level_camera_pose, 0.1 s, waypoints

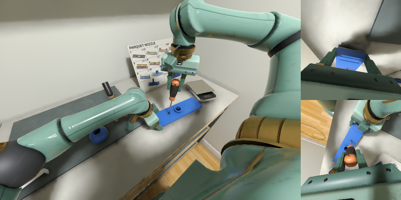R 95 239 318, 1 100 1, -95 0 31, 31. L 27 423 284, 38 90 20, -47 0 88, 79. Base. Head -37 44. Camera 449, 0 70 72, 100 0 0
R524560329501600501405500531031 L507606321538590520453500588079 B500500500 E500500

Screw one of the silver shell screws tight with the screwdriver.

R524560330501600501405500530022 L507606321538590520453500588069 E502500
